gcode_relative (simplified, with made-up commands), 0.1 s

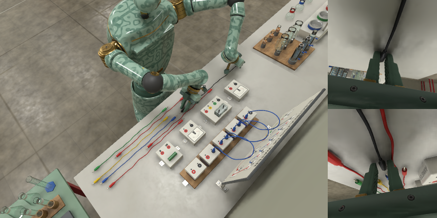R 472 -96 798, -1 -57 -82, 100 -4 1, 19. L 489 372 796, 1 58 -81, -100 4 1, 11. Base. Camera 935 -526 1854, -44 28 -85, 68 73 -11

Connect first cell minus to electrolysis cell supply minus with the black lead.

T1 G91 G1 X0.0 Y0.0 Z0.0 A0.0 B0.0 C0.0 S0.4
T2 G91 G1 X0.0 Y0.0 Z0.0 A0.0 B0.0 C0.0 S0.3
